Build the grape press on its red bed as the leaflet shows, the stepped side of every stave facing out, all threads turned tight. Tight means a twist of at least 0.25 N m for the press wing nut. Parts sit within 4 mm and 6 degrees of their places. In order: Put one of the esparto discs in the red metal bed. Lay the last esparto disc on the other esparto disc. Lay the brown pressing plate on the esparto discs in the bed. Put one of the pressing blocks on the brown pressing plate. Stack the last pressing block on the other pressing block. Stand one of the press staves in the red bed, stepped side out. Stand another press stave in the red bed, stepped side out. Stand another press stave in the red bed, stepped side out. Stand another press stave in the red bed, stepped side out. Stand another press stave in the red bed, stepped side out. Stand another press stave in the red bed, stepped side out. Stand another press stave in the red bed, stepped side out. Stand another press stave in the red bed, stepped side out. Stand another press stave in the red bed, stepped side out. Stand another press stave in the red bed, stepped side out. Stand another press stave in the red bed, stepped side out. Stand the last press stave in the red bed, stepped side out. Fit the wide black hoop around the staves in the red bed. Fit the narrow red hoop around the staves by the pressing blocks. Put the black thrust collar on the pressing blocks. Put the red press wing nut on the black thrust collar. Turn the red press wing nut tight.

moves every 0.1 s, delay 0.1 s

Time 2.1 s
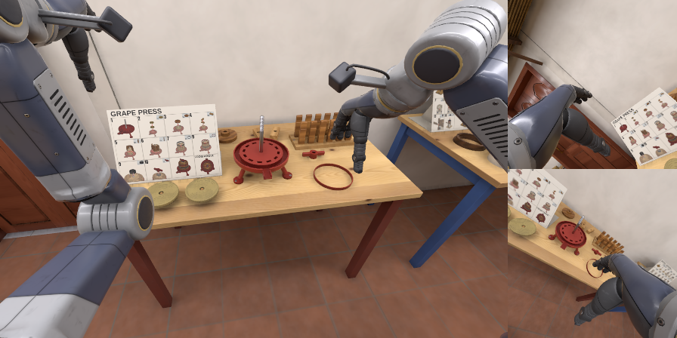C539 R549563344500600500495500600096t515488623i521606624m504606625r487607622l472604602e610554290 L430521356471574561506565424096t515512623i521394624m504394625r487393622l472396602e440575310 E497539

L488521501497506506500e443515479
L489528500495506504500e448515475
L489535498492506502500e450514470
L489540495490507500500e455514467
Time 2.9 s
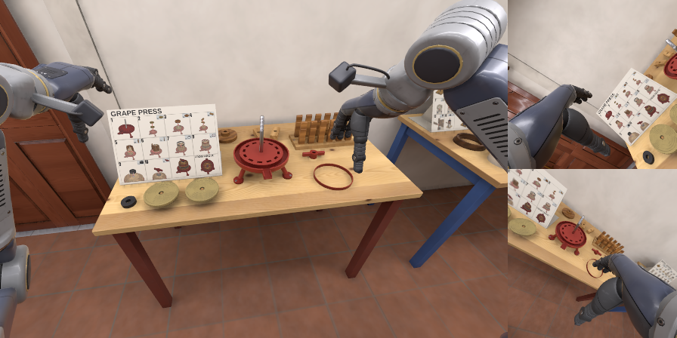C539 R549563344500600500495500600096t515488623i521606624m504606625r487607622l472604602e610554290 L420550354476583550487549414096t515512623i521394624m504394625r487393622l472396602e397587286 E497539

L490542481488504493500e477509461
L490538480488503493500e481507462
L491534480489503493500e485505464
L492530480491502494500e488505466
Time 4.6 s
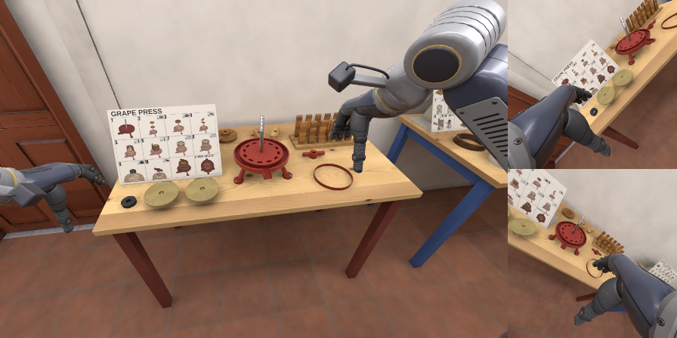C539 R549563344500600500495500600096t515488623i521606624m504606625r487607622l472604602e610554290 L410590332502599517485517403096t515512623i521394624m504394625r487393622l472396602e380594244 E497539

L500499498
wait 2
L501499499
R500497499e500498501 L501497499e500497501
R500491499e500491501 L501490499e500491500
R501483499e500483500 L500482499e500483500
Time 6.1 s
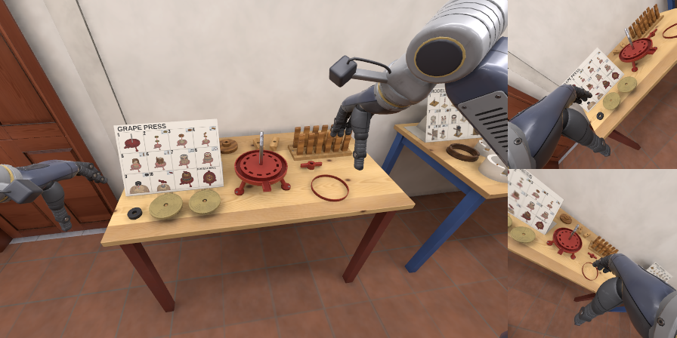C539 R549562344500600500495500600096t515488623i521606624m504606625r487607622l472604602e610553290 L410588332502598517485517403096t515512623i521394624m504394625r487393622l472396602e379593245 E497539

hold
hold
hold
R500499499
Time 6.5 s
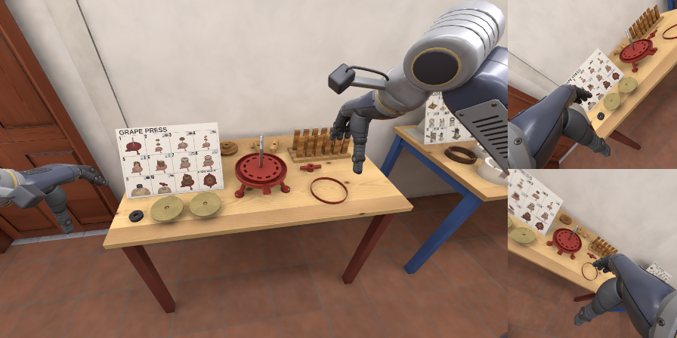C539 R549564344500600500495500600096t515488623i521606624m504606625r487607622l472604602e611555290 L410590332502598517485517403096t515512623i521394624m504394625r487393622l472396602e380595244 E497539

hold
Re493510509
Re489517514
Re491514511
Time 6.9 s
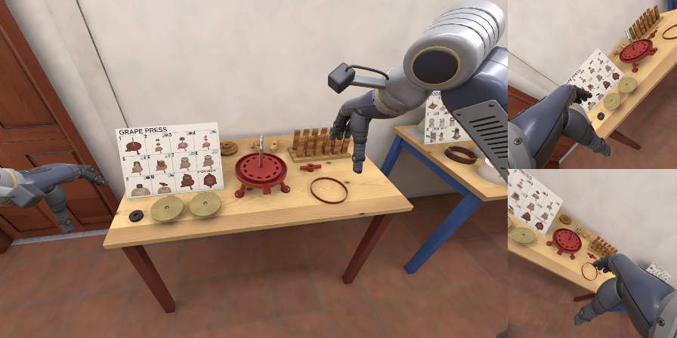C539 R549563344500600500495500600096t515488623i521606624m504606625r487607622l472604602e610556292 L410590332502598517485517403096t515512623i521394624m504394625r487393622l472396602e380594244 E497539

hold
hold
hold
hold
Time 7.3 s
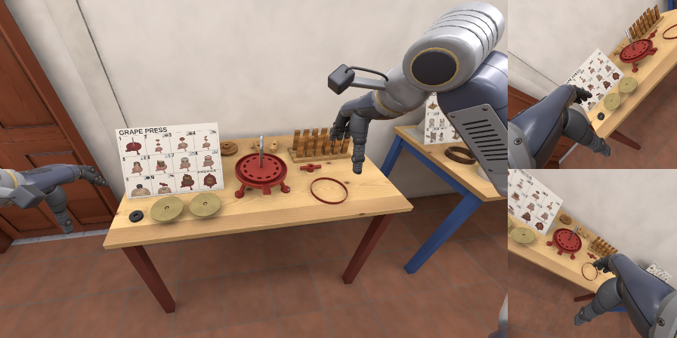C539 R549564344500600500495500600096t515488623i521606624m504606625r487607622l472604602e608560294 L410590332502599517485517403096t515512623i521394624m504394625r487393622l472396602e380595244 E497539

B504499502
B510497504
B517496507
B523494510
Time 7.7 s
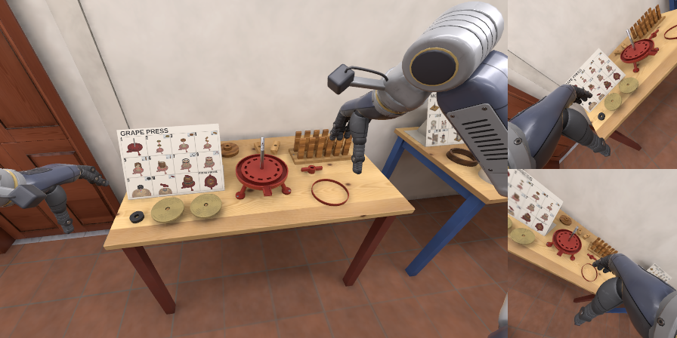C539 R549564345500600500495500600096t515488623i521606624m504606625r487607622l472604602e608561294 L410590332502598517486518403096t515512623i521394624m504394625r487393622l472396602e380595245 E497539

L501500502 B530493512
B535491514
B539490517
B544490519
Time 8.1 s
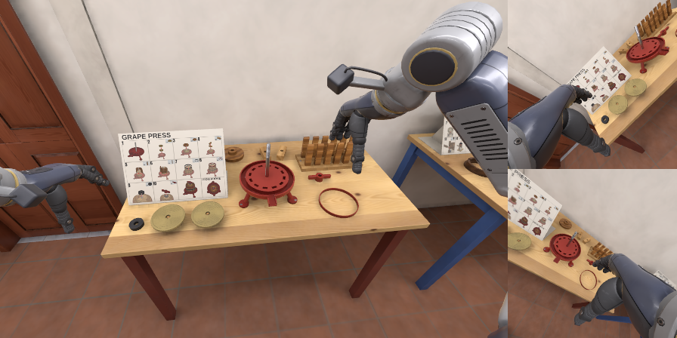C539 R549564345500600500495500600096t515488623i521606624m504606625r487607622l472604602e608560291 L410590332502599517485517403096t515512623i521394624m504394625r487393622l472396602e380595243 E497539

B548489520
B551488522
B554487523
B556487524
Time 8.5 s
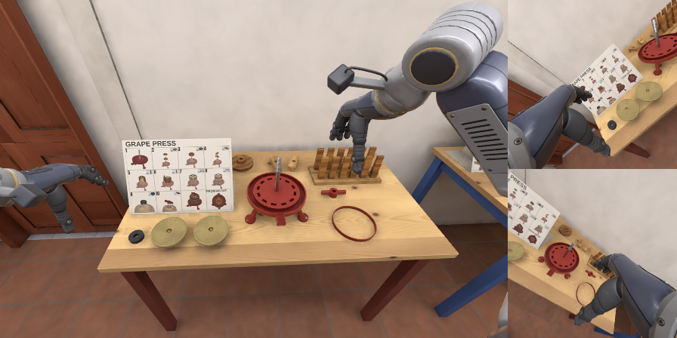C539 R549564344500600500495500600096t515488623i521606624m504606625r487607622l472604602e608560290 L410590332502598517485517403096t515512623i521394624m504394625r487393622l472396602e380595242 E497539

B557486524
B558486524
B558486524
B558487524
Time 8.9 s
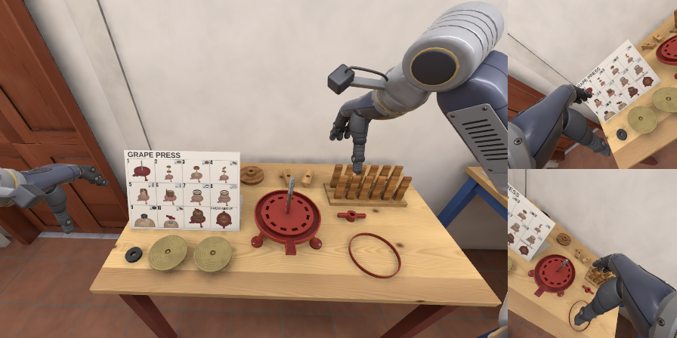C539 R549564344500600500495500600096t515488623i521606624m504606625r487607622l472604602e607560290 L410590332502598517485517403096t515512623i521394624m504394625r487393622l472396602e379595242 E497539

B556487524
B553487523
B550488522
B547489520
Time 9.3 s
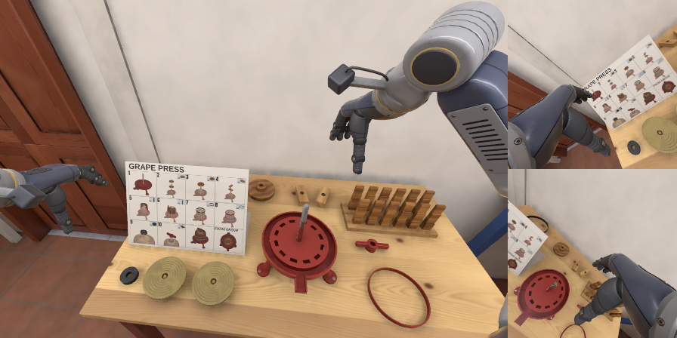C539 R549564344500600500495500600096t515488623i521606624m504606625r487607622l472604602e608560290 L410590331502599517485517403096t515512623i521394624m504394625r487393622l472396602e380595241 E497539

B543490518
B538491516
B533492514
B527493511
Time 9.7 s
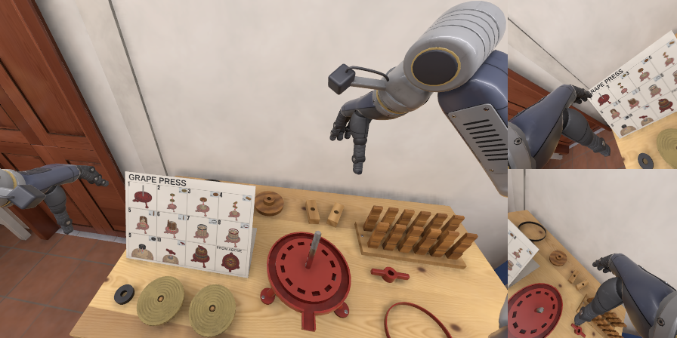C539 R549564344500600500495500600096t515488623i521606624m504606625r487607622l472604602e608560291 L410590331502599517485517403096t515512623i521394624m504394625r487393622l472396602e380595242 E497539

B521494509
B515496507
B509498504
hold
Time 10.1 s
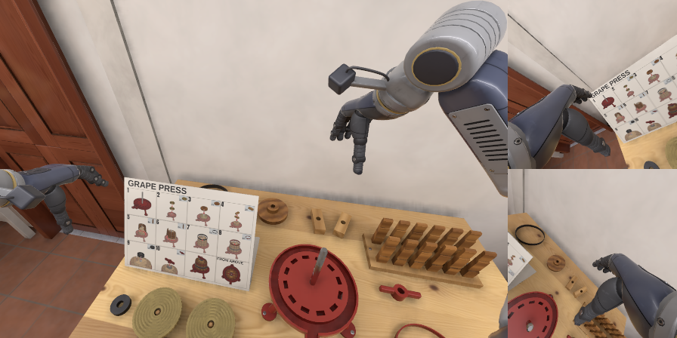C539 R549564343500600500495500600096t515488623i521606624m504606625r487607622l472604602e607560292 L410590331502599517485517403096t515512623i521394624m504394625r487393622l472396602e380595242 E497539

hold
hold
hold
hold
